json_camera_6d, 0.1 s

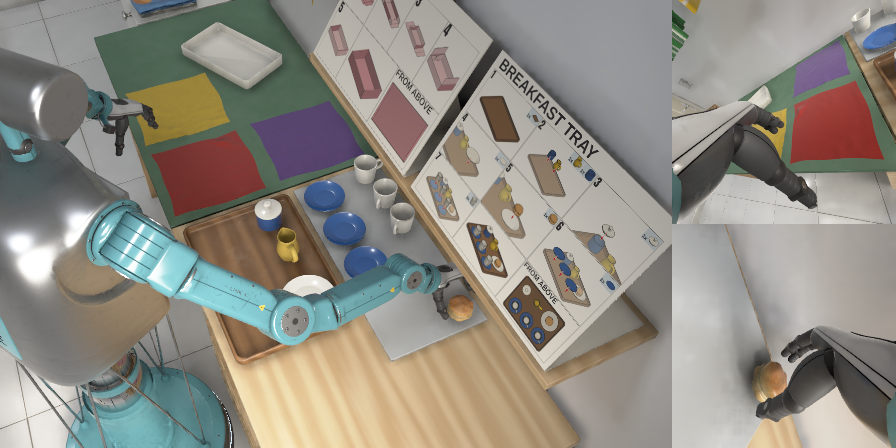R 278 173 1595, 38 73 57, 70 -63 34, 78, tips 15 0 125, 21 93 126, 4 94 125. L -491 -213 1726, 1 64 77, -57 64 -52, 96, tips 15 12 123, 21 -106 124, 4 -106 125. Base. Camera 1392, -1 -64 -77
{"right": {"position": [0.278, 0.173, 1.595], "rotation": [-0.606, -0.265, 0.750, 0.697, -0.631, 0.340], "gripper": 0.078, "thumb": [0.015, 0.000, 0.125], "index": [0.021, 0.093, 0.126], "middle": [0.004, 0.094, 0.125]}, "left": {"position": [-0.491, -0.213, 1.726], "rotation": [0.822, 0.434, -0.369, -0.570, 0.638, -0.518], "gripper": 0.096, "thumb": [0.015, 0.012, 0.123], "index": [0.021, -0.106, 0.124], "middle": [0.004, -0.106, 0.125]}, "base": [0.000, 0.000, 0.000]}

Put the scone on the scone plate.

{"right": {"position": [0.280, 0.182, 1.604], "rotation": [-0.605, -0.264, 0.751, 0.696, -0.634, 0.337], "gripper": 0.078, "thumb": [0.015, 0.001, 0.125], "index": [0.021, 0.093, 0.126], "middle": [0.004, 0.094, 0.125]}, "left": {"position": [-0.491, -0.213, 1.726], "rotation": [0.822, 0.434, -0.369, -0.570, 0.638, -0.518], "gripper": 0.096, "thumb": [0.015, 0.012, 0.123], "index": [0.021, -0.106, 0.124], "middle": [0.004, -0.106, 0.125]}, "base": [0.000, 0.000, 0.000]}
